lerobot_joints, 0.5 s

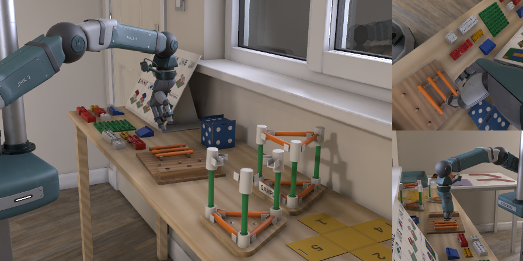R joints -103 57 45 79 -70, -53 623 846, 60 -8 -80, -79 10 -60, 22, tips 15 21 124, 15 73 125, 6 43 74. Torso joints 477. Base. Camera 1152 -228 1248, -75 60 -28, 62 78 0
{"j1.pos": -102.6, "j2.pos": 56.9, "j3.pos": 44.5, "j4.pos": 78.9, "j5.pos": -69.9, "grip.pos": 23, "thumb_x.pos": 14.8, "thumb_y.pos": 20.9, "thumb_z.pos": 124.0, "index_x.pos": 15.5, "index_y.pos": 72.5, "index_z.pos": 125.0, "middle_x.pos": 6.3, "middle_y.pos": 43.4, "middle_z.pos": 74.0, "t1.pos": 477.0, "forward.pos": 0.0, "left.pos": 0.0, "turn_left.pos": 0.0}

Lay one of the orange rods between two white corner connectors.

{"j1.pos": -103.0, "j2.pos": 57.2, "j3.pos": 43.8, "j4.pos": 79.0, "j5.pos": -68.2, "grip.pos": 23, "thumb_x.pos": 14.6, "thumb_y.pos": 20.9, "thumb_z.pos": 123.9, "index_x.pos": 15.4, "index_y.pos": 72.6, "index_z.pos": 125.0, "middle_x.pos": 6.3, "middle_y.pos": 43.4, "middle_z.pos": 74.0, "t1.pos": 477.1, "forward.pos": 19.1, "left.pos": 0.3, "turn_left.pos": 1.7}
